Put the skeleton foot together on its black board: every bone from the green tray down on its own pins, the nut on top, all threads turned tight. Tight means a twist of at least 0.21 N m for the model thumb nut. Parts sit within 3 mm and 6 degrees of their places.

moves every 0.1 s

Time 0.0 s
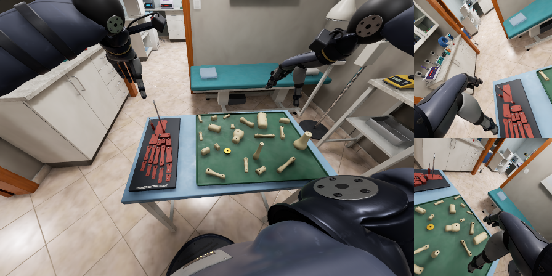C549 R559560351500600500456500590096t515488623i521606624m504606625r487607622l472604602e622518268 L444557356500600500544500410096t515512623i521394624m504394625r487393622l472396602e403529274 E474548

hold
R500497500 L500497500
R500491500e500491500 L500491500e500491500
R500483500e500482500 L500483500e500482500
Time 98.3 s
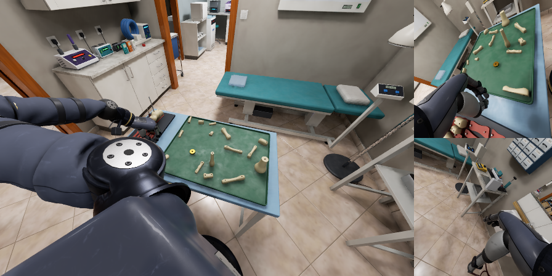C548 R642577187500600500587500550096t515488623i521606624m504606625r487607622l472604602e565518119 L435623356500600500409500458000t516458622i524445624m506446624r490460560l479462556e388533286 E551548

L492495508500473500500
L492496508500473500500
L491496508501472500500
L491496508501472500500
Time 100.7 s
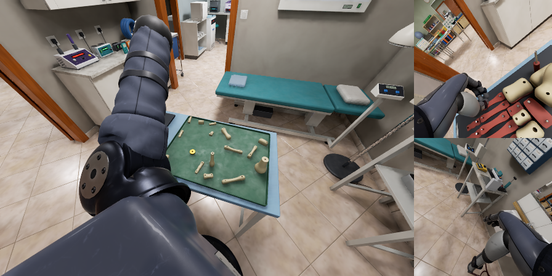C548 R642577187500600500587500550096t515488623i521606624m504606625r487607622l472604602e565518118 L397634384500600500594500467000t516458622i523445624m506446624r490460560l479462557e465525352 E551548

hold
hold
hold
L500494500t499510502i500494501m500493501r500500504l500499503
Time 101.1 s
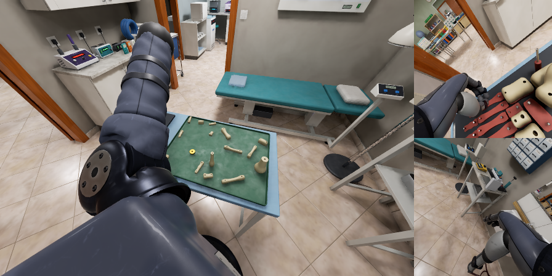C548 R642577187500600500587500550096t515488623i521606624m504606625r487607622l472604602e565518119 L396635385499600501594501467000t516458622i523445624m506446624r490460560l479462557e465526353 E551548

L500488500t499512502i500491501m500490501
L500485500t499511502
L500483500r500500502
L500478500r500500502
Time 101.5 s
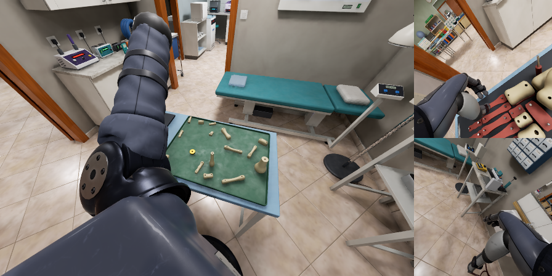C548 R642577187500600500587500550096t515488623i521606624m504606625r487607622l472604602e565518118 L396629385499600501594501467019t515470624i524436625m506436625r490460564l479461559e465521351 E551548

L500473500e496475488
L500473499e493473486
L500475500
L500485499
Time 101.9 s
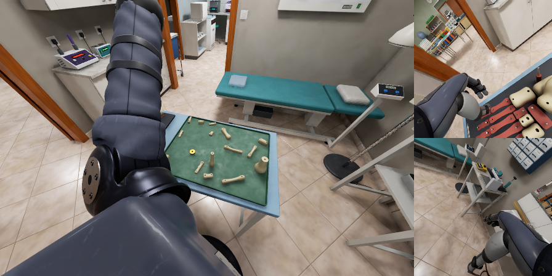C548 R642577187500600500587500550096t515488623i521606624m504606625r487607622l472604602e565518119 L396618385500600501594501467020t515470624i524436625m506436625r490460566l479461559e463510346 E551548

L500495500
hold
hold
hold
